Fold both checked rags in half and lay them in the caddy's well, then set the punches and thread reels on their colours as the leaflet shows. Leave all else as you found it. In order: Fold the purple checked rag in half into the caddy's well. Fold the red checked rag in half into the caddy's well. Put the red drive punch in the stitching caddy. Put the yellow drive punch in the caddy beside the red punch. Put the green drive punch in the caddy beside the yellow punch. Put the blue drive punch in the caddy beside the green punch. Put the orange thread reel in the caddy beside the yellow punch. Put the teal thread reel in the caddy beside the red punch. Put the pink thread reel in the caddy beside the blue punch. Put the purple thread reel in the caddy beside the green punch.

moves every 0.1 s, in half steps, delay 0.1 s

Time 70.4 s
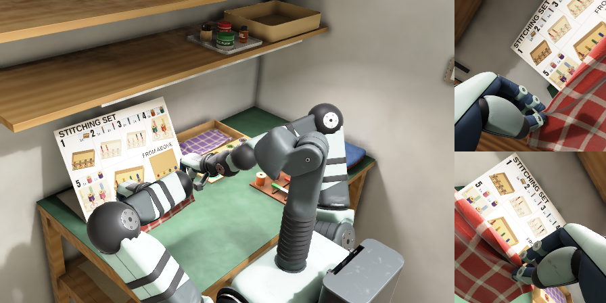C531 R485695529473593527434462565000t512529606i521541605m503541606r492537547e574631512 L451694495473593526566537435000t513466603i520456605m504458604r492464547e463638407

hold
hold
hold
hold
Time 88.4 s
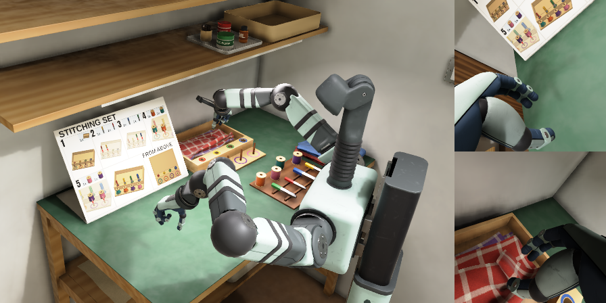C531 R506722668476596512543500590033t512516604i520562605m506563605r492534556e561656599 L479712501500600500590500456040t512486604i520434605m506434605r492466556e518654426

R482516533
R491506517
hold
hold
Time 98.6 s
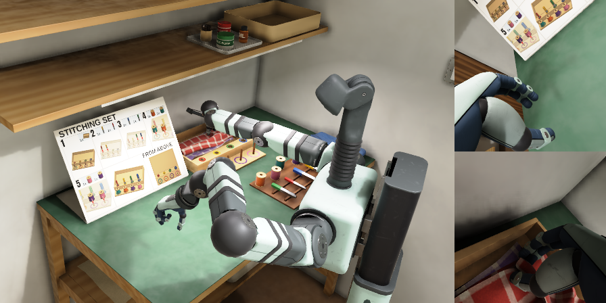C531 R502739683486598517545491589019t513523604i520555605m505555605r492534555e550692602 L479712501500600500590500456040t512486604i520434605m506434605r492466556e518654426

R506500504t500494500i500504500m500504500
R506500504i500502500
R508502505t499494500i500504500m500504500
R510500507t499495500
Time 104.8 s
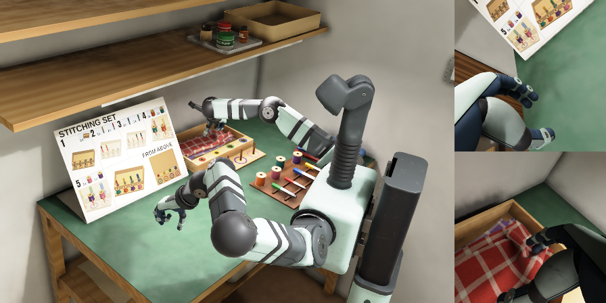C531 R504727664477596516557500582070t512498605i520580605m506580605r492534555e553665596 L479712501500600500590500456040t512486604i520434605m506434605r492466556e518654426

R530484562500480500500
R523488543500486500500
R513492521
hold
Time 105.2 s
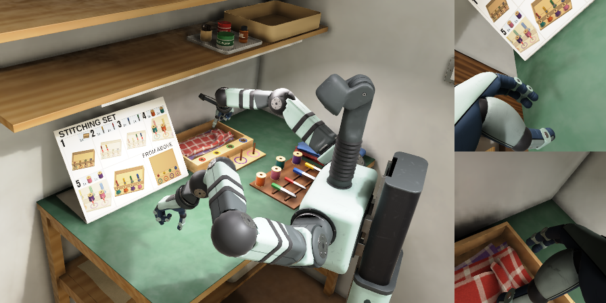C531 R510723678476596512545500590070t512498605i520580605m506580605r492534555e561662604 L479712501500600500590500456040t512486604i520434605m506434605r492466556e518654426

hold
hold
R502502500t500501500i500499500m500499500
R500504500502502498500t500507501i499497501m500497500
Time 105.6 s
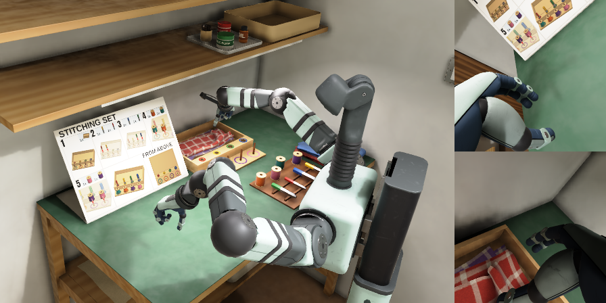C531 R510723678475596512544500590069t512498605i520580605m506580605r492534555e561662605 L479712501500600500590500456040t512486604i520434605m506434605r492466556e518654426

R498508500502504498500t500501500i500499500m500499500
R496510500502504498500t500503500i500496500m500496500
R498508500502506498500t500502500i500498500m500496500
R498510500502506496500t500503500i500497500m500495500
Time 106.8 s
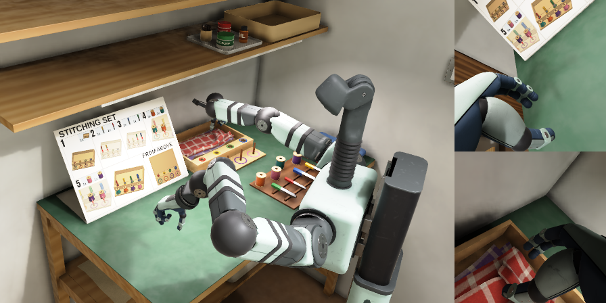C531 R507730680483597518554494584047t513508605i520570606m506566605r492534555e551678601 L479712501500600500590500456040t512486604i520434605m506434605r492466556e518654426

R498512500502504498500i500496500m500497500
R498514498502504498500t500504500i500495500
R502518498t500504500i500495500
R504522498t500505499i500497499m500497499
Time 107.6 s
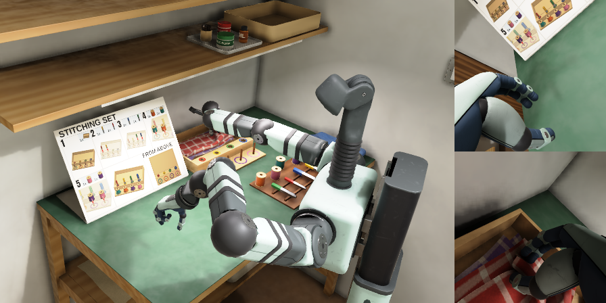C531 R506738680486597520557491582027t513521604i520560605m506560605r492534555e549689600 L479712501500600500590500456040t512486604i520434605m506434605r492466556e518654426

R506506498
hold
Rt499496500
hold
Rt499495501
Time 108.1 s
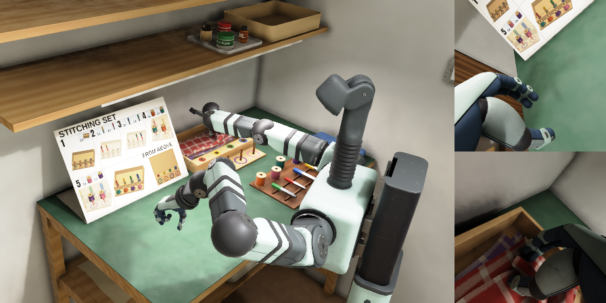C531 R506739680486597520557491582031t513519604i520562606m506562605r492534556e549690600 L479712501500600500590500456040t512486604i520434605m506434605r492466556e518654426

hold
R504502498t498495501i500499500
R504502500t498492500i500502500m499503500
R504502502t498495500i500499500m499501500
R506502502t498492500i500503500m500503500
R508502501t499494500i500501500m500501500e500516504
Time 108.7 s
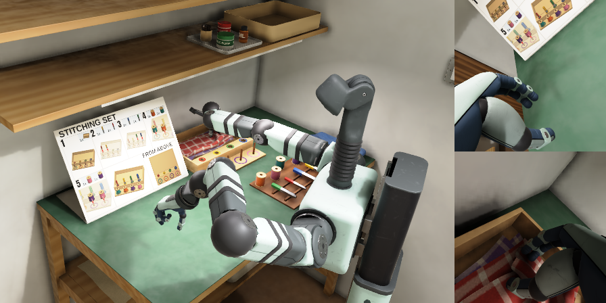C531 R506739681486597520557492582035t513515604i520563606m505564605r492534556e549690601 L479712501500600500590500456040t512486604i520434605m506434605r492466556e518654426

R508502503t499491500i500504500m500503500e500512504
R508504503t499494500m500502500e500510504
R508502503t499493500i500504500m500503500e502508504
R508504503t499490499i500506500m500506500e500506504
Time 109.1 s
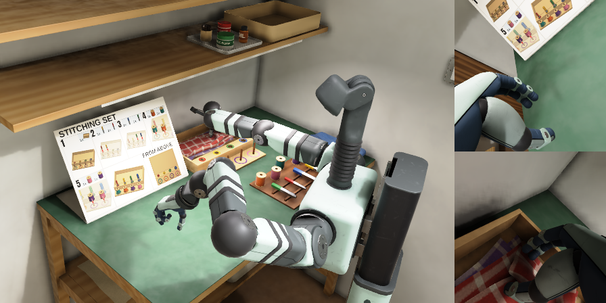C531 R507739682486597520557492582043t512510605i520566606m505566605r492534556e549691602 L479712501500600500590500456040t512486604i520434605m506434605r492466556e518654426

Rt500489499i500506500m501510500e500504502
Rt500491499m501511500
R506498504m501512499
R508492504m500512500
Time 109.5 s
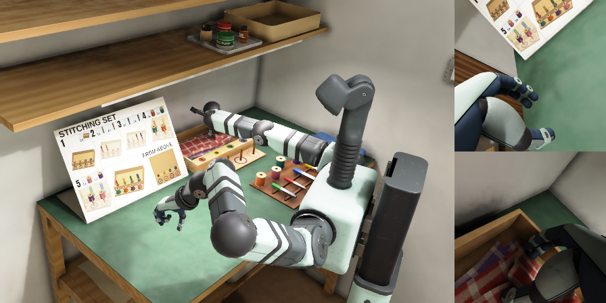C531 R507739681486597520557491582055t513502604i520572606m505567605r492534556e549691602 L479712500500600500590500456040t512486604i520434605m506434605r492466556e518654426

R508480502t500499500m500511500
R506466498500500502500t500504501m500509500
R509454491498496506500t500507501e506442498
R515448483495492510500e524392500
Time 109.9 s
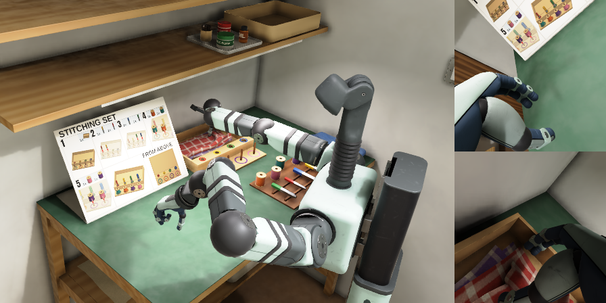C531 R507735682486597520557492582062t512499604i520573606m506576605r492534556e549689601 L479712501500600500590500456040t512486604i520434605m506434605r492466556e518654426

R512452475495488512500m500496500e536388506
R509464477495488510500m500493500
R505478486496492506500
hold
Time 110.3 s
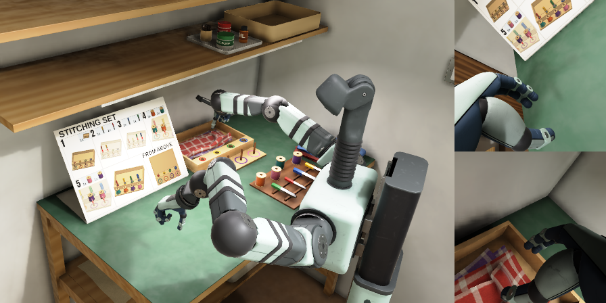C531 R509725677477596515551499586057t512505605i520573606m506576605r492534556e557667603 L479711501500600500590500456040t512486604i520434605m506434605r492466556e518654426

hold
hold
R504500498500502500500
R504504494500508500500
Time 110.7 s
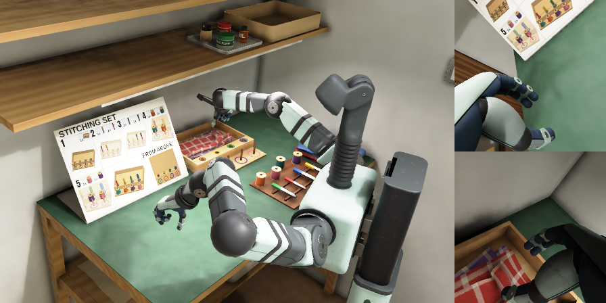C531 R508724677476596514549500587055t512505605i520573606m506573605r492534556e558665603 L479712501500600500590500456040t512486604i520434605m506434605r492466556e518654426

R499512488500514500500
R497524482500522500500
R497532478500526500500
R497536480498522500500
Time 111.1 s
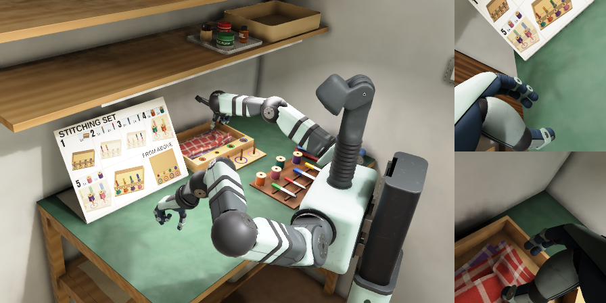C531 R508727675478596516558500581055t512505605i520573606m506573605r492534556e554670601 L479712501500600500590500456040t512486604i520434605m506434605r492466556e518654426

R501536486498514500500
R509530489500506500500
R515520489
R521510487
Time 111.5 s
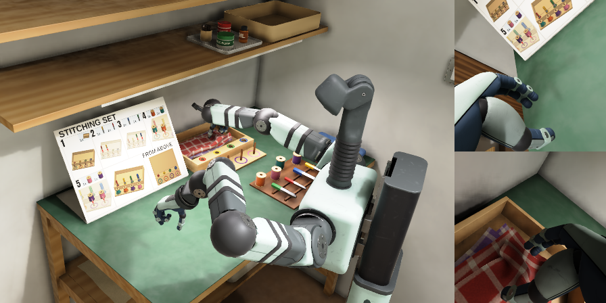C531 R508735672480596518567500574055t512505605i520573606m506573605r492534556e550678599 L479712501500600500590500456040t512486604i520434605m506434605r492466556e518654426

R521504483
R521504483
R519504483
R517506485t500502500m500499500
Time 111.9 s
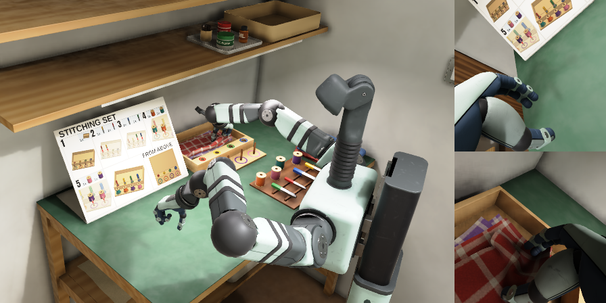C531 R511737668480596518567500574055t512505605i520573606m506573605r492534556e554670601 L479712501500600500590500456040t512486604i520434605m506434605r492466556e518654426

R515504485t501510500i500497500m500495500r500500498
R511490491t501517499i500493500m499491499
R506470496t501517498i500491499m499491499r500500497
R504456498500496500500t500510498i500492499m500492499
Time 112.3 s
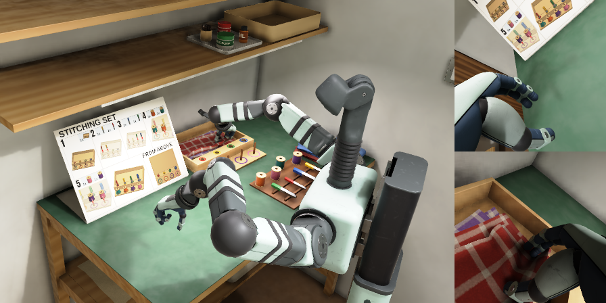C531 R514737666480596518567500574043t513514605i520570606m505569605r492534554e556666602 L479712501500600500590500456040t512486604i520434605m506434605r492466556e518654426

R504450500500490502500t500504499i500494499m500494500r500500498
R508446500502482502500t499488501i500504500m500504501r500500503
R510446497502476504500t499484501i500509500m500510501
R510456495502476504500t500485501i500510500m500511500
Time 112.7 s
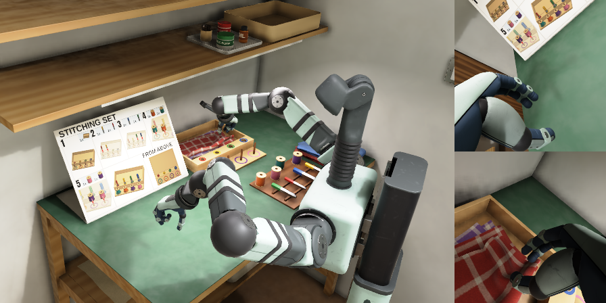C531 R514726666478596517561500579028t513521603i520562605m505562605r492534553e561658601 L479712501500600500590500456040t512486604i520434605m506434605r492466556e518654426

R506468498502482502500i500506500m500507500e533474510
R504484500
R502496500500498500500t500498500
hold
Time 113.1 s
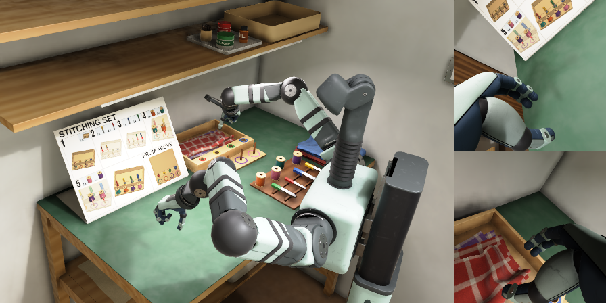C531 R515719665474595515550500586053t513507604i520572605m505573605r492534556e568651603 L479711501500600500590500456040t512486604i520434605m506434605r492466556e517653426

hold
R506496494t500501500i500499500m500499500
R507494488t500503500i500498500m500498500
R509494479t500502500i500499500m500499500
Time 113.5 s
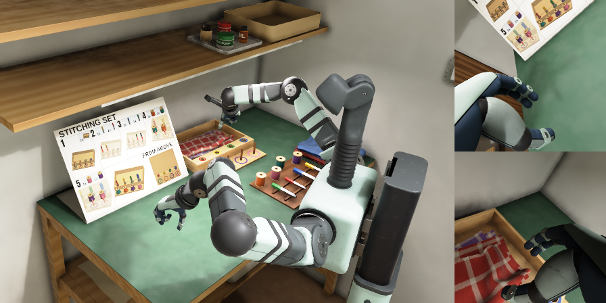C531 R516719665474595515550500586054t513506604i520572605m505573605r492534556e569651603 L479712501500600500590500456040t512486604i520434605m506434605r492466556e517654426

R510492473t500512499i500494500m500495499r500500499
R512490471t500502500i500498500m500499500r500499500
R512490473t500503500i500496500m500496500
R512492473t500501500i500496500m500496500
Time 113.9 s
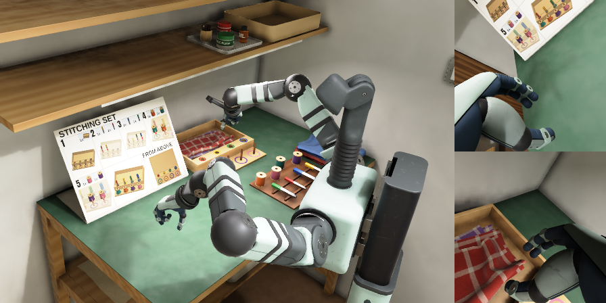C531 R517718659474595515550500587043t513513604i520568605m505569605r492534555e571647602 L479712501500600500590500456040t512486604i520434605m506434605r492466556e517654426

R512492471t500504500i500495500m500495500
R512490471i500495500m500496500r500501500
R512490473t500504500i500496500m500496500
R512492471t500503500i500496500m500496500
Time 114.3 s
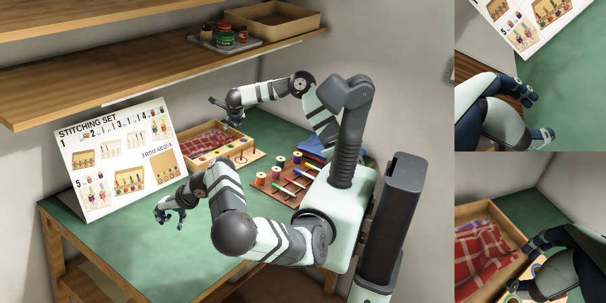C531 R520716654474595516550500586036t513515604i520563605m505565605r492533556e574644600 L479712501500600500590500456040t512486604i520434605m506434605r492466556e517654426

R512490471t500503500i500496500m500496500
R512490471498500500500t500503500i500496500m500496500e507486484
R512492471496498498500t500503500i500496500m500496500
R514494469494498496500t500503500i500496500m500496500
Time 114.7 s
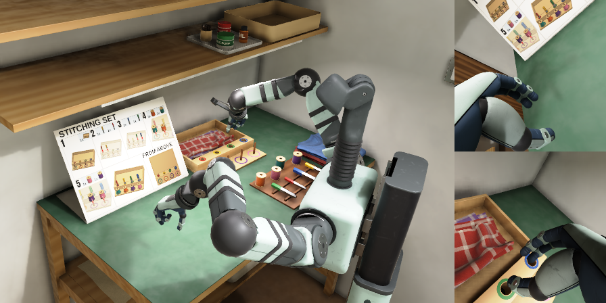C531 R522714647474595515550500587028t513519604i520558605m505560605r492534556e577640598 L479712501500600500590500456040t512486604i520434605m506434605r492466556e517654426

R516494469488496493500t500503500m500496500e507486488
R518496467481494489500t500504500e507488488
R520496465479494487500t500502500m500499500
R520500463475492486500t501514496i499493498m500494498r500500498
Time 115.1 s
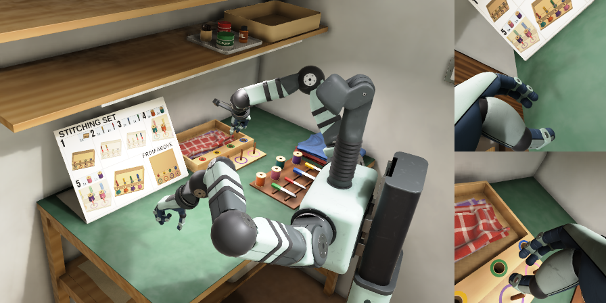C531 R525713640478597506548505588020t513522604i520554605m505555605r492534556e579637595 L479712501500600500590500456040t512486604i520434605m506434605r492466556e517654426

R520500463471490484500t499500500i500499500m500500501r500499500
R522500463469490482500t500502500i500499500m500499500e495494484
R522500463469490482500t501511497i499495499m500494498r500500499e491494479
R520500461469490482500t500498501i500502501m500501501r500501500
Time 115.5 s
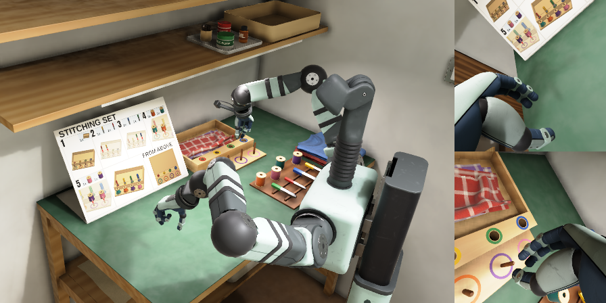C531 R529713631491598485543518588013t513527603i519552605m505553605r492533555e580636593 L479712501500600500590500456040t512486604i520434605m506434605r492466556e518654426

R522502461469490482500i501503501m500503501
R522504463469490482500r500500501
R520504463469490482500
R516502469475492486500i500501500
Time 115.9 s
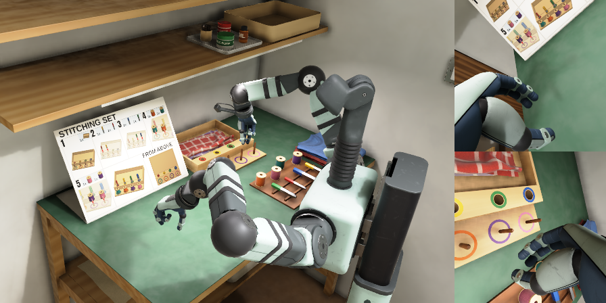C531 R534714622506592462540533585015t513526604i520553605m505554605r492534555e578636591 L479712501500600500590500456040t512486604i520434605m506434605r492466556e518654426

R513500479483496491500
R509500489492498495500
hold
hold
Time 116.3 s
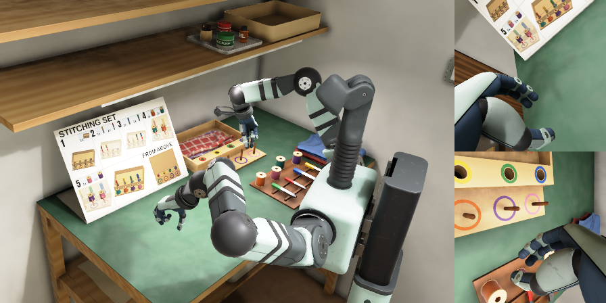C531 R537714617515585450540540582016t513525604i520554605m505554605r492534556e575637589 L479712501500600500590500456040t512486604i520434605m506434605r492466556e518654426

R502500500
hold
hold
R502500500
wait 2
R502500502 B499501499
B494506490
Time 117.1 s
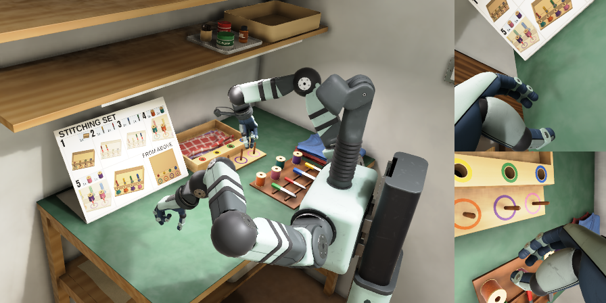C531 R537714617516585450540540582017t513525604i520554605m505554605r492534556e575637589 L479712501500600500590500456040t512486604i520434605m506434605r492466556e518654426

B484515473
B474525456
R507494491500500502500 B467533444
B464536440
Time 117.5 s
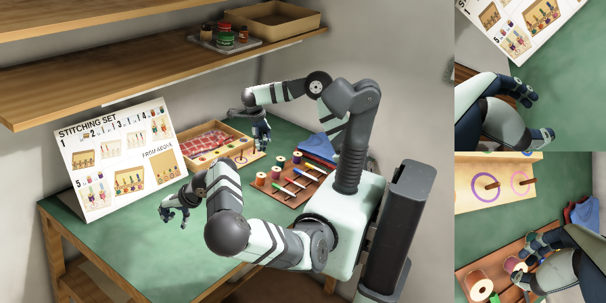C531 R552714613511585449548541578017t513525604i520554605m505554605r492534556e584637583 L483712503500600500585500448040t512486604i520434605m506434605r492466556e515654424

B464536440
B470530449
R497502503 B478521462
B489510481
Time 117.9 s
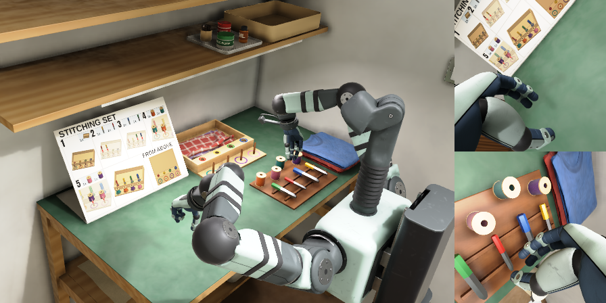C531 R576714599502585448560541569017t513525604i520554605m505554605r492534556e604637565 L490711502500600501575501434040t512486604i520434605m506434605r492466556e508654421

hold
hold
hold
hold
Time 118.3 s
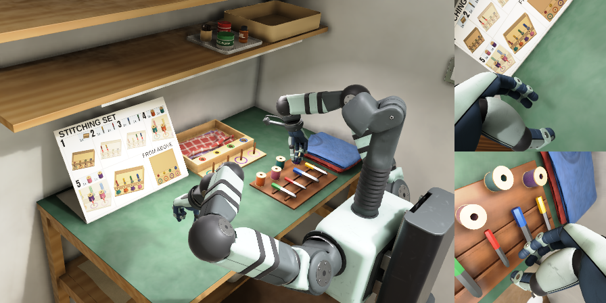C531 R578715599501585447562541567017t513525604i520554605m505554605r492534556e607637562 L490712504500600500574500433040t512486604i520434605m506434605r492466556e507654421

hold
hold
hold
R501524502
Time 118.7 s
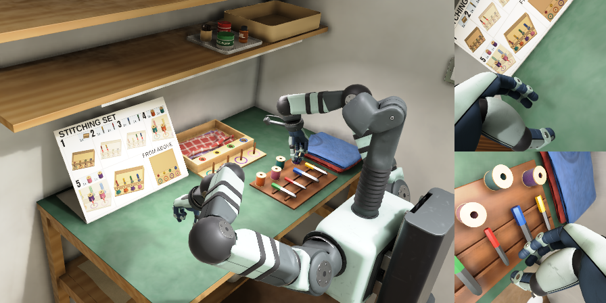C531 R578714598501585448561541568017t513525604i520554605m505554605r492534556e607637562 L491712503500600500574500433040t512486604i520434605m506434605r492466556e507654421

R499546503
R501546504
R503534501
R502518499
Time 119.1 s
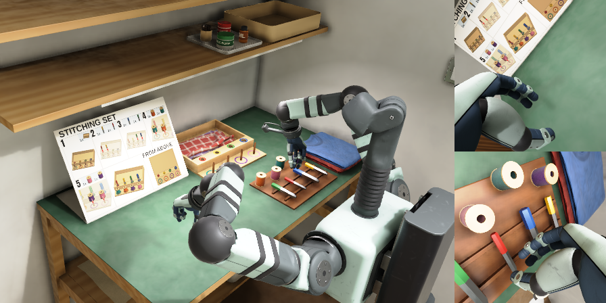C531 R578722599501585448561541567017t513525604i520554605m505554605r492534556e608640566 L490712503500600500574500433040t512486604i520434605m506434605r492466556e507654421

hold
hold
hold
R506510498
R510522499500498500500
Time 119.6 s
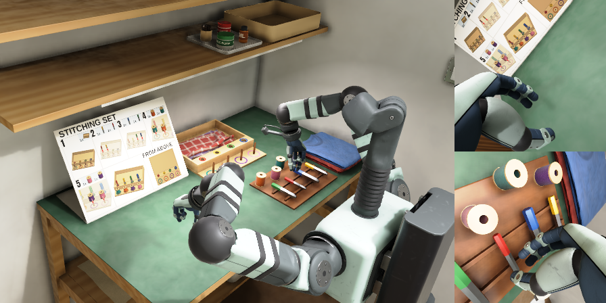C531 R578724599501585448561541568017t513525604i520554605m505554605r492534556e608641567 L491712503500600500574500433040t512486604i520434605m506434605r492466556e507654421

R515538499
R516550498500498500500
R514550497
R508540499
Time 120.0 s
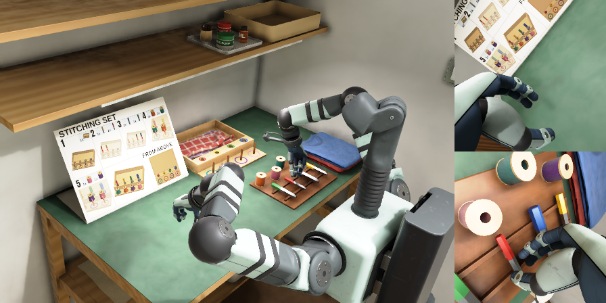C531 R580732599502585448560541568017t513525604i520554605m505554605r492534556e610643571 L491712503500600500574500433040t512486604i520434605m506434605r492466556e507654421

R504528499
R502516499
R502508499
hold
